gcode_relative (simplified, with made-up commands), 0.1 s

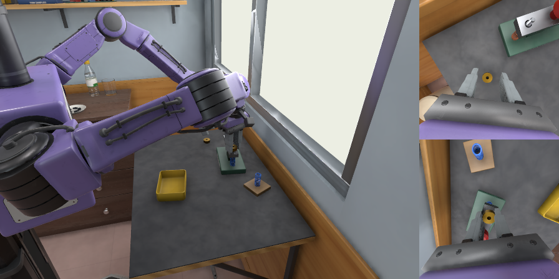R 583 -30 102, 0 0 -100, -99 -10 0, 26. L 606 187 67, 22 -31 -93, -82 -57 0, 48. Base. Camera 143 -639 558, 43 75 -50, 86 -50 -2

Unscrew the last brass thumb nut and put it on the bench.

T1 G91 G1 X-0.2 Y0.3 Z0.0 A0.0 B0.0 C11.8 S15.4
